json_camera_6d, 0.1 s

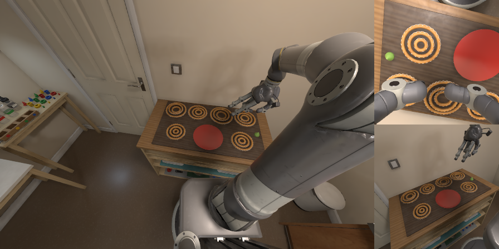R 364 -70 680, 0 61 79, -100 0 0, 20, tips 0 -24 158, 30 125 157, 0 19 160, -30 125 157. Base. Camera 871, 0 -61 -79
{"arm": {"position": [0.364, -0.070, 0.680], "rotation": [0.001, 0.794, -0.608, -1.000, 0.001, 0.000], "gripper": 0.020, "thumb": [0.000, -0.024, 0.158], "index": [0.030, 0.125, 0.157], "middle": [0.000, 0.019, 0.160], "ring": [-0.030, 0.125, 0.157]}, "base": [0.000, 0.000, 0.000]}

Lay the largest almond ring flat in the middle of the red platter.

{"arm": {"position": [0.362, -0.075, 0.690], "rotation": [-0.030, 0.793, -0.608, -1.000, -0.026, 0.015], "gripper": 0.015, "thumb": [0.000, -0.021, 0.157], "index": [0.030, 0.124, 0.157], "middle": [0.000, 0.016, 0.158], "ring": [-0.030, 0.124, 0.157]}, "base": [0.000, 0.000, 0.000]}
